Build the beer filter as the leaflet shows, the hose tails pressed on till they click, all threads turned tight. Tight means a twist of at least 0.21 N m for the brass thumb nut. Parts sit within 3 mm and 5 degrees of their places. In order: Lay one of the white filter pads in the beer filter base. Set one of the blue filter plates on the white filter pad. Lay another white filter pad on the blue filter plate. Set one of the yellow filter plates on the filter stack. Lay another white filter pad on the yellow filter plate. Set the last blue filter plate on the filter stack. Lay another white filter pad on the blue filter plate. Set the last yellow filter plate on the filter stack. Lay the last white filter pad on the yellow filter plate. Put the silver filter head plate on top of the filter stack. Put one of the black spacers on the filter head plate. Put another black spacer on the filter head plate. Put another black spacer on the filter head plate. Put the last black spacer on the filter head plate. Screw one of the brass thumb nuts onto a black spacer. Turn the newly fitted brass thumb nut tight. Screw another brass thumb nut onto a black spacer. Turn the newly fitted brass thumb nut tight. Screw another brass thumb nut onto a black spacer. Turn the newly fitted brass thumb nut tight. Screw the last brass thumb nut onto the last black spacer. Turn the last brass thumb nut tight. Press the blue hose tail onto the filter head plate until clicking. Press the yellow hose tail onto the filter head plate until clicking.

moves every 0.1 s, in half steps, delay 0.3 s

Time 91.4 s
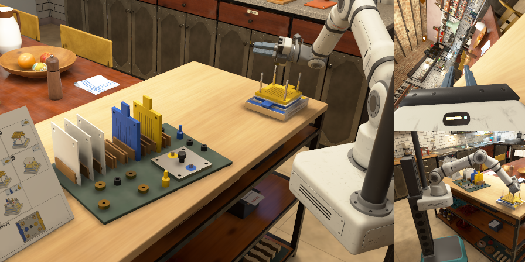C528 R557640672401495516504585553024e621578598

R400500445518522490500
R403500440515522488500
R406500435513522487500
R408500432512520484500
R413502428512520484500
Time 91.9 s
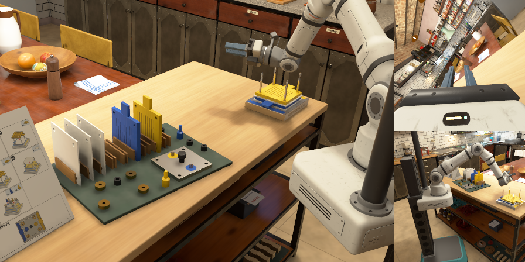C528 R531639660405497532520574564024e603565589

R416502423512520481500
R421502419510520480500
R423500416508520479500
R428502412508518479500
R430502408508516479500
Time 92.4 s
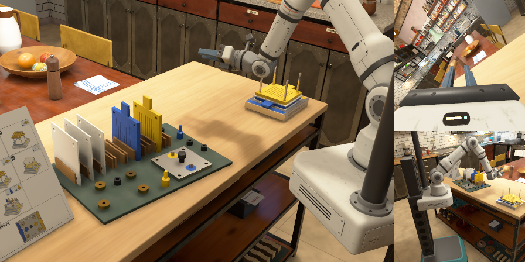C528 R508639642413506549542562566024e585555575

R437504405507514478500
R441504403507514478500
R445504401505512477500
R447504397505510477500
R450504397505508477500
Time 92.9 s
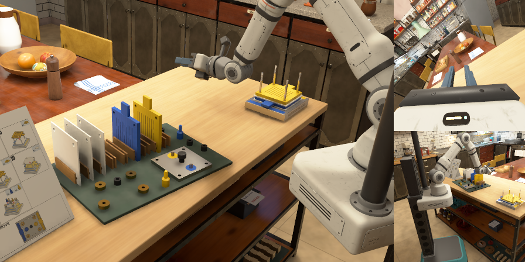C528 R491640619423518562562548563024e571547556

R452508393505506477500
R455508393503504476500
R458508390502502478500
R461510390502500478500
R464514389504498479500
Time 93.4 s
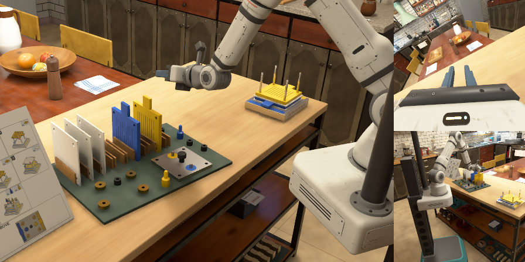C528 R478642593433529568574530560024e561543535

R464516389503498481500
R465518388501496479500
R466520386500494481500
R468522387500492481500
R470524391500492481500
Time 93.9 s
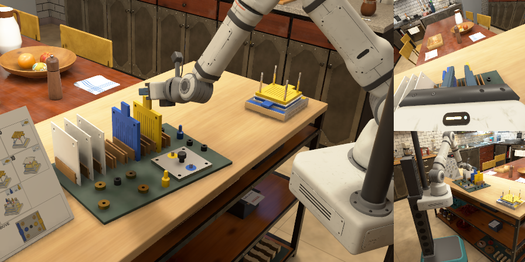C528 R469645565439539569578514561024e556543518

R471524394499490483500
R475522408499490487500
R484516435499494490500
R492510464500496496500
R495502485
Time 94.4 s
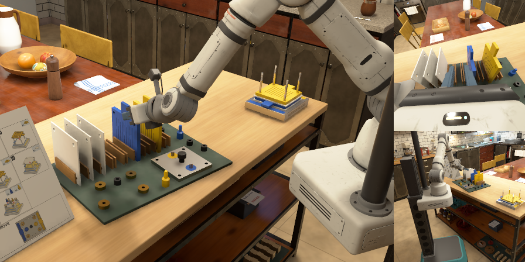C528 R461651537441549565575502566024e551546503

hold
hold
R502500501
hold
hold
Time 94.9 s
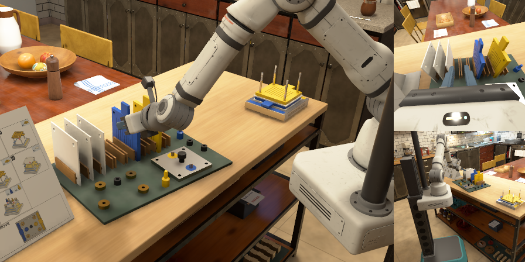C528 R459652530441550563573500568024e550548498

R492508497
R482522491
R467544484
R456560479501500498500
R451562488
R453554499
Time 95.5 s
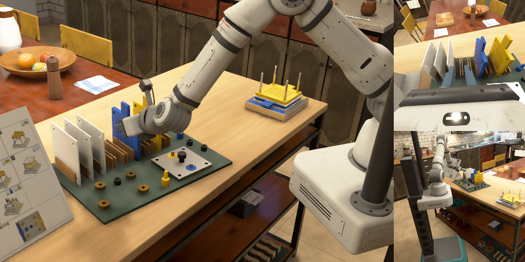C528 R457655529441550563573500568024e549550498

R459542516
R464534527
R472524529500500500500
R481518523
R490508512
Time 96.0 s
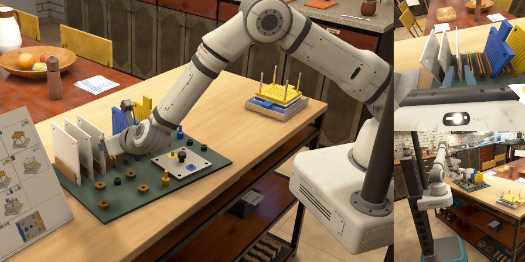C528 R446669529442550564573499568024e538564496

hold
hold
R500500500500500500476
hold
R500500500
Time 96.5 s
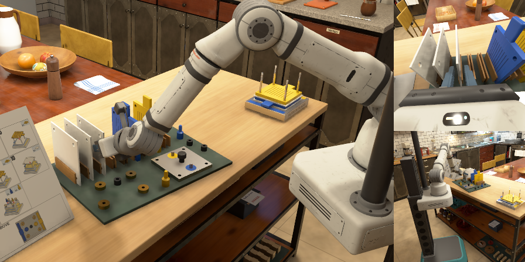C528 R442672533442550564573499568024e535569499

hold
hold
hold
hold
hold
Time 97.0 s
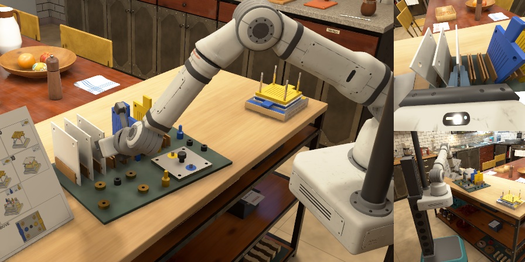C528 R442672533442550564573499568003e535569499

R500484500
R500466500
R500444500
R503432502
R505422510497502501500
R511418524493502503500
R521418544490504505500
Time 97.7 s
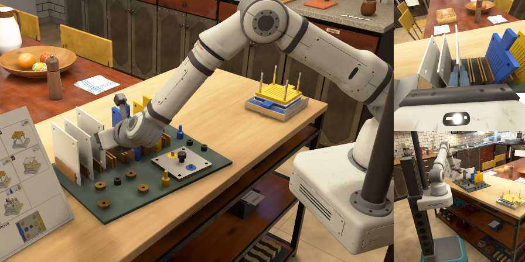C528 R442664533442550564573499568003e538565499

R531418560485504505500
R538420571482506505500
R540422575481506507500
R543428577480506509500
R547432579480504509500
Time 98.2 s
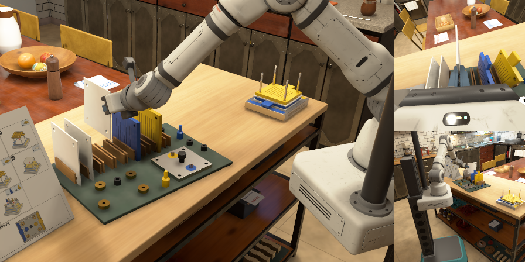C528 R447644543442554561575507566003e548550505

R553438581480504509500
R559450583479504508500
R565470584475502506500
R572486584476500504500
R578500583476498501500
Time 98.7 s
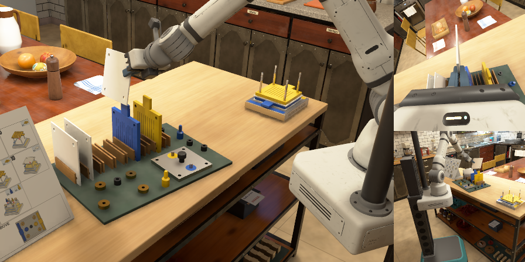C528 R458627562440560553577523560003e564535515

R580508579477496499500
R581512578477494499500
R583514574477494502500
R588516570477494502500
R588516570476494504500
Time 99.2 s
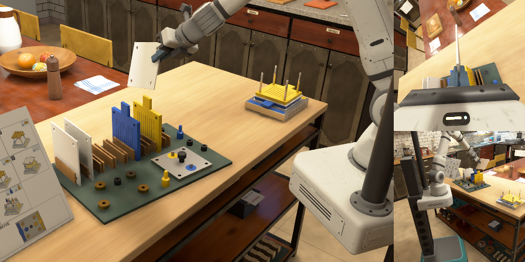C528 R477625583438568539575537554003e579528526

R589518569476494504500
R590518567478494505500
R590518564479494508500
R590518564477496509500
R591518565476498511500
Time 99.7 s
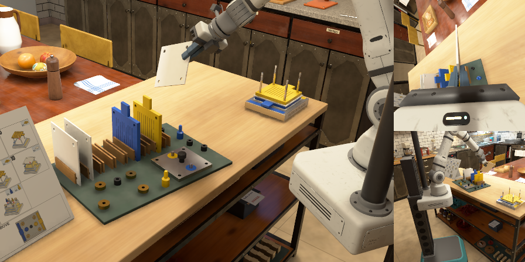C528 R499629601434572520571551549003e589527537

R592516564478498512500
R593516559479498515500
R593516559480500516500
R593518559479502518500
R596518559481504519500
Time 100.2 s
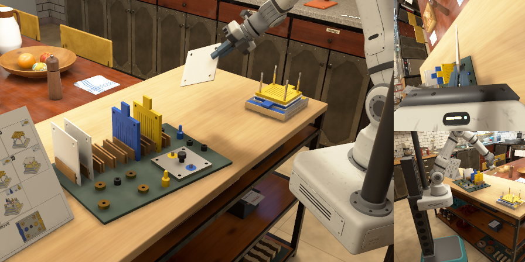C528 R522633617427568504563566540003e598530551

R596518559482506521500
R595516556483506523500
R595518556485508524500
R598518555487510525500
R599518553488512526500
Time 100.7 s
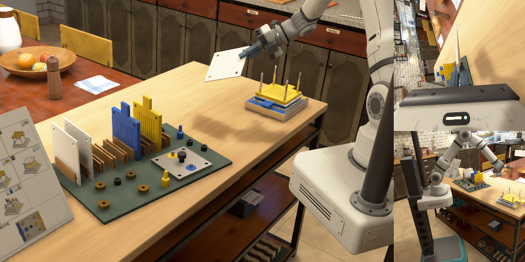C528 R546638632416554496551582525003e609538568

R599518553488512526500
R600520552490514527500
R600522552490514527500
R599524549492516528500
R598528548493516526500
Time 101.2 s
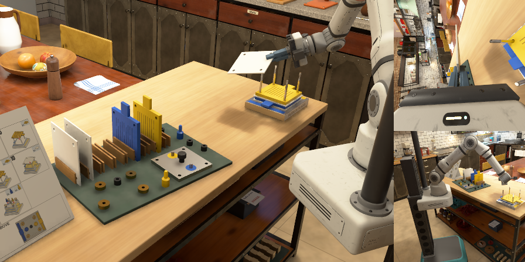C528 R571642645406534499534593511003e624551582

R589536543494516525500
R576542534495514523500
R546542520498508515500
R521536508498504506500
R503520502
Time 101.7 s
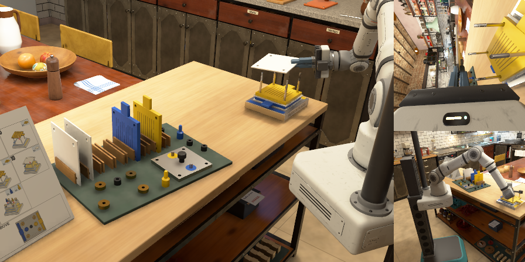C528 R595650657401512510512599502003e640568592

hold
hold
hold
R498502499
R500504500
R499508502
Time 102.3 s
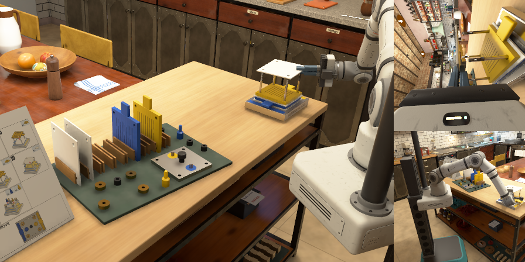C528 R599656659401508513508600500003e645577595

R499508502
R500510500
R500510500
R500510500
R500508500
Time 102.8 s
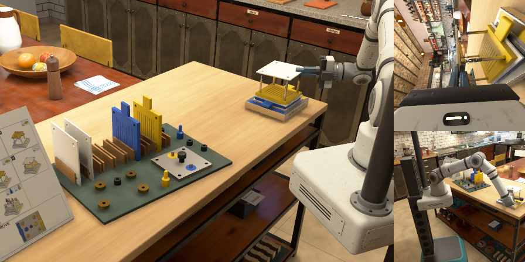C528 R599657659401508513508600500003e645578596

R500506500
R501504498
R500504500
hold
R500500500
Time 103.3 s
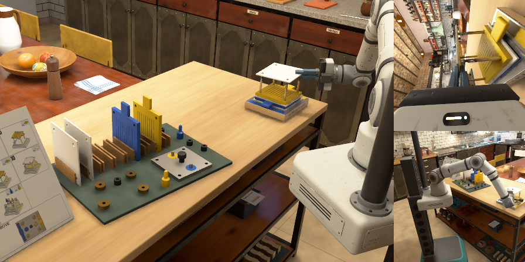C528 R599660659401508513508600500003e645580596

hold
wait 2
R498508499
R498520499
R498540499
R500554500
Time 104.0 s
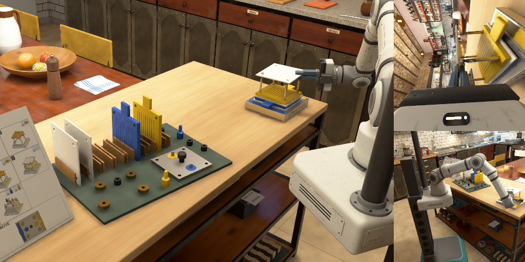C528 R599660659401508513508600500003e645580597

R500558500
R500552500
R500540500
R502528501
hold
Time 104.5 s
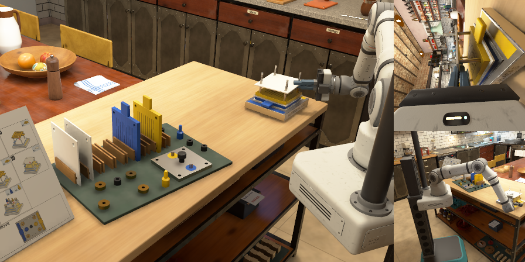C528 R599670659401508513508600500003e646588599

R501504498
hold
R500500500
hold
R500500500500500500510
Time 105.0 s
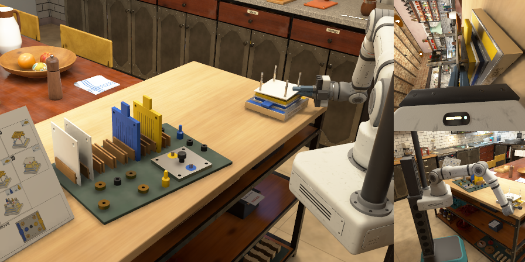C528 R599676659401508513508600500003e646594600

R501498498500500500506
hold
R500498500
R507500500
R523498498
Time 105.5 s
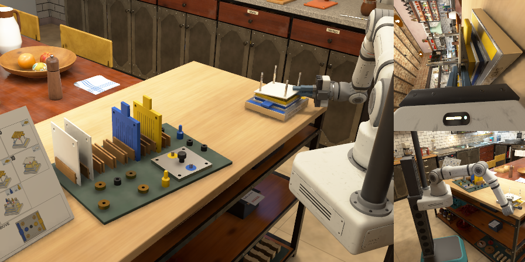C528 R599676659401508513508600500008e646594600

R545496493
R565494491
R560488488500498496520
R535476487498496492500
R496458483498490485500
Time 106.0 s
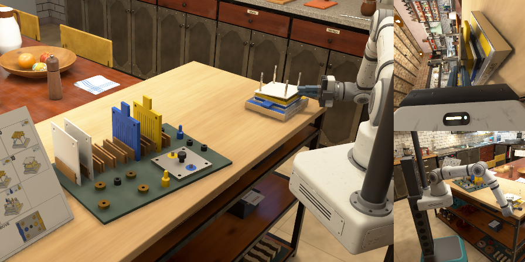C528 R603676658401508513508600500008e649594600

R465440477499484476500
R440428471499480468500
R425426469500478467500
R417432466500478467500
R413440466500480467500
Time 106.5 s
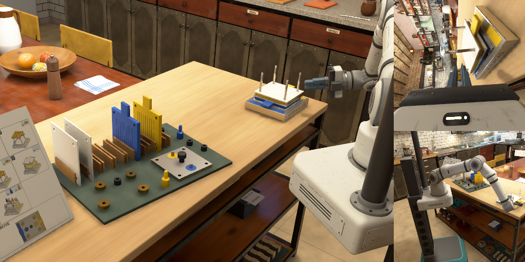C528 R607666654402521505521598501008e651583596

R409446461502480468500
R405454456502478468500
R402464452502478468500
R402470452502480468500
R402472449502482468500
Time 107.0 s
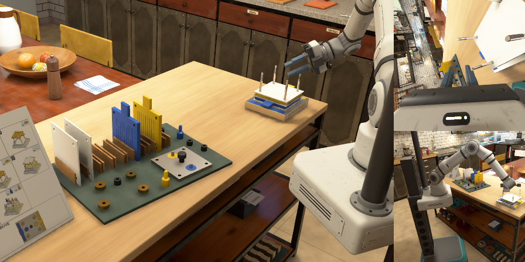C528 R585651645413548488547588507028e633558587

R403474448503480469500
R405478444503480469500
R406480443505482470500
R406480443507482471500
R406480440507482471500
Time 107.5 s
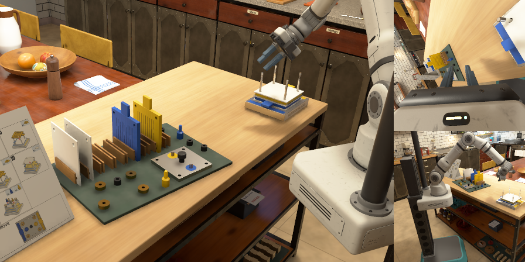C528 R561644633433570476568571519028e614545576

R406482440506482473500
R407484438507484474500
R409486438509484475500
R409488435511484476500
R409490435510484478500
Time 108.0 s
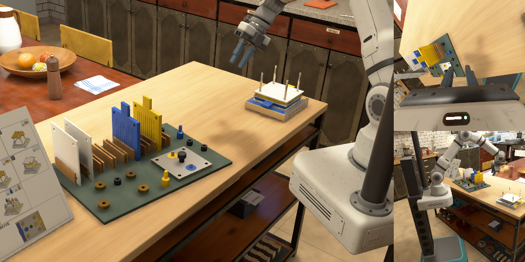C528 R537639618458586471579551534028e598539564

R410492433511486479500
R413496432511488479500
R411498431512488481500
R411500431512488484500
R411502431514488485500
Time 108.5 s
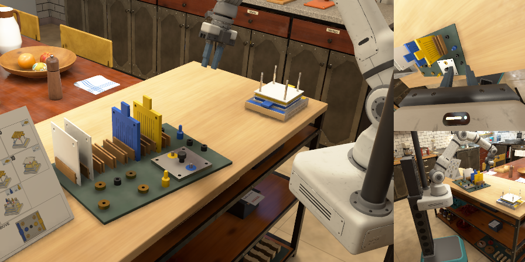C528 R514637601480595475582530549028e583538554

R412504430513488487500
R410506429514488490500
R409510430514490492500
R409512430513492494500
R411512431512492496500
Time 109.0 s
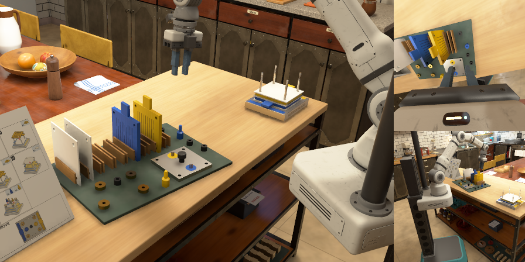C528 R491637584496599485579512560028e568543545

R413514435514492497500
R426512445512492500500
R446510461509494501500
R471504479
hold
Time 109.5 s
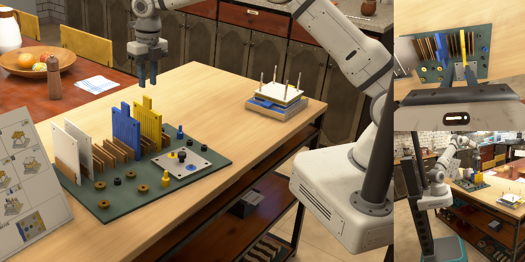C528 R469640567502600498575500566028e552552535

R498500499
hold
hold
hold
R489508498
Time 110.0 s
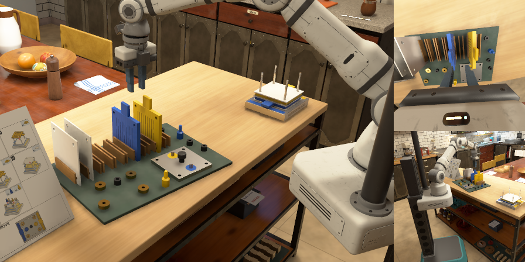C528 R463641563501600500573499568028e548557532

R476518497
R464536494
R461548494
R472558496
R485560498499500502500
R496550500
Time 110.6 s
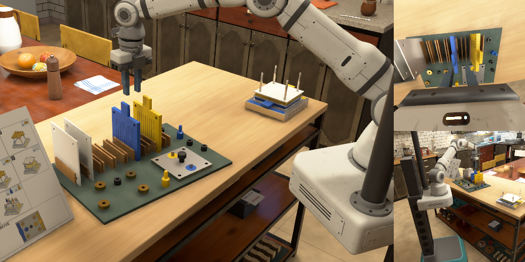C528 R460644563501600500573499568028e544562532

R500538500
R500520500
R501508498
hold
R501500498500500500472
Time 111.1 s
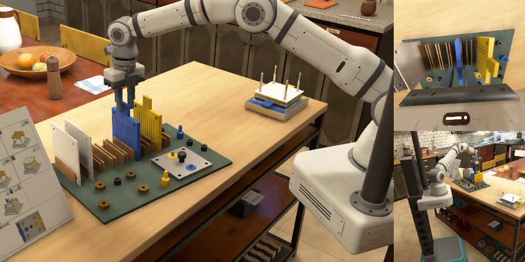C528 R456658562501600500573500568028e540570533

R500500500
hold
hold
hold
hold
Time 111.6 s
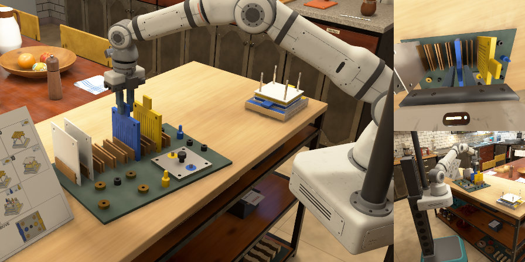C528 R456659562501600500573500568017e539571533

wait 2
R500484500
R500466500
R500440500
R503428499
R501426506500504504500
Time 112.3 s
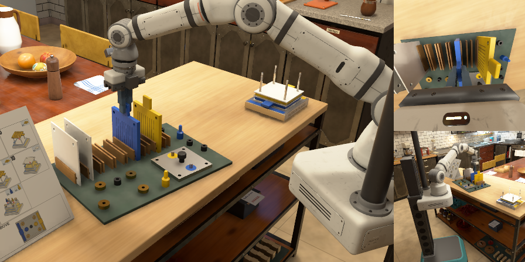C528 R456658562501600500573500568010e540570533

R503436514498510506500
R506448528497520512500
R509458539495528518500
R512466548496532521500
R513474554496534521500
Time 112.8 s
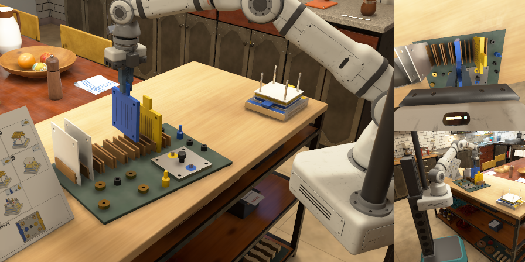C528 R456643563498600499575502566010e543564533

R512484555496534521500
R512488555495534523500
R515490555495534523500
R518490557497536524500
R519492555498536522500
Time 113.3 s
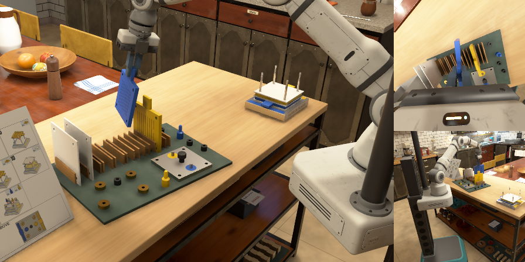C528 R458635576479598499589520540010e552554538

R521492556498534522500
R527496555498534522500
R531498555499534523500
R537498554501536524500
R540500552502536523500
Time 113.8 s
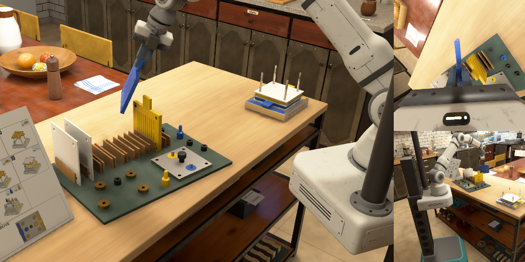C528 R463634590460592505591539511010e561547542

R546504551503534521500
R549506550504534519500
R553506548506536520500
R556506545506536520500
R557506544507536519500
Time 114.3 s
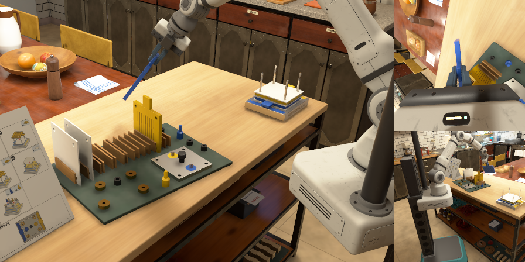C528 R473634604447582521581556485010e570540544

R559506542508536517500
R560504540511538516500
R563504538512538515500
R565504539511538512500
R565504539511538512500
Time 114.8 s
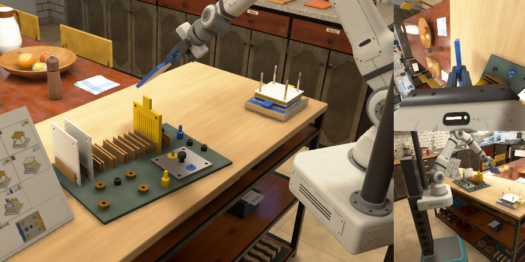C528 R487636615445571544563570466010e576536544

R566504537512538510500
R567504536512538510500
R567504536513538509500
R568506534515538510500
R569504532516538508500
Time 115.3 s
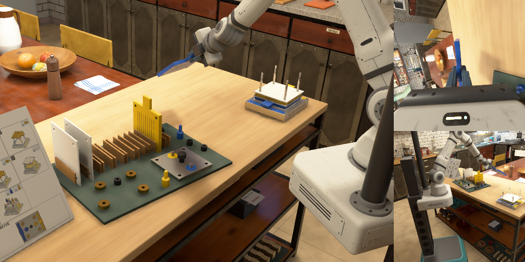C528 R502637624455561565544579457010e579534543

R571504531517538506500
R571504531517538506500
R573508530517538504500
R573508530517538504500
R576508529519538503500
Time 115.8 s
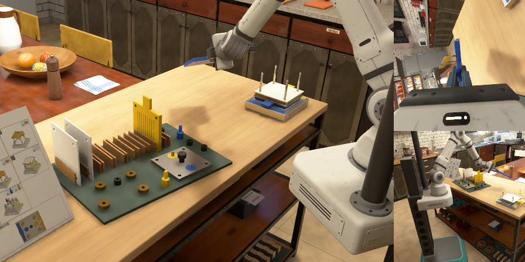C528 R522639634479547586521588457010e578536545

R578508526521538501500
R579510524520538498500
R578510523520538498500
R579514522520536498500
R580514520520536498500
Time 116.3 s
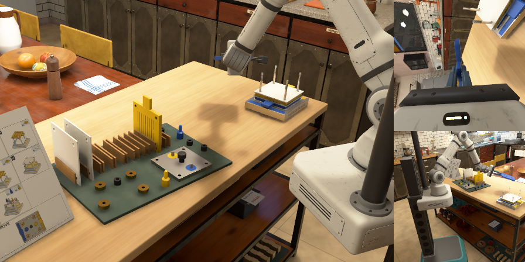C528 R541641641509533594506594467010e574542551

R581516521519536496500
R579520517519538496500
R577528516519536496500
R571534512519534496500
R560540507517528496500
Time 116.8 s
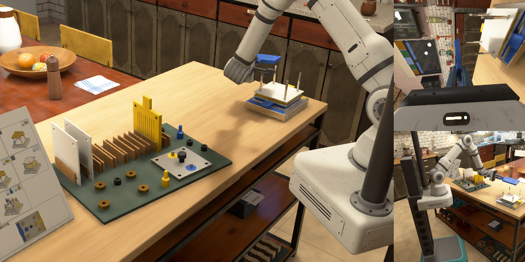C528 R561644646539516590501598482010e570551560

R536542504511518498500
R516536501506508499500
R504522500
hold
hold
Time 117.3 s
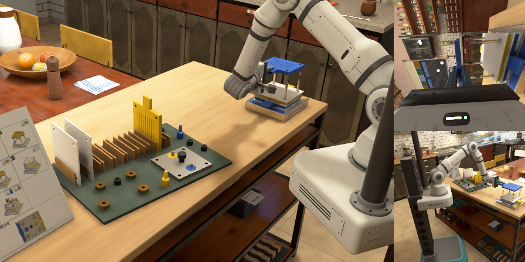C528 R575653648559504580500600494010e567566570

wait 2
R501498498
R503500499501500498500
R506504499502502497500
R504508500
R503508499
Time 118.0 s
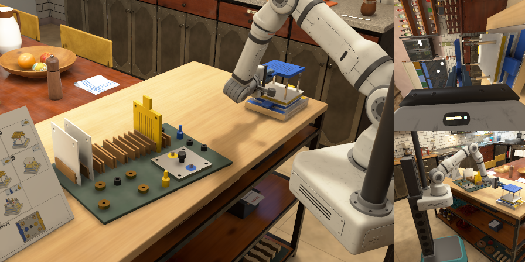C528 R576656649560504580500600495010e567568572

R501508498
R501508498
R500508500
R500506500
hold
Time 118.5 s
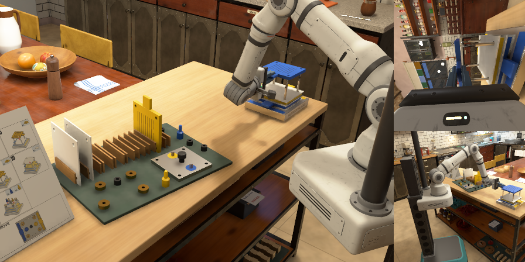C528 R577658648561503579501600495010e566570573

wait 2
R500498500
R500500500
R500514500
R499530502
R501550503
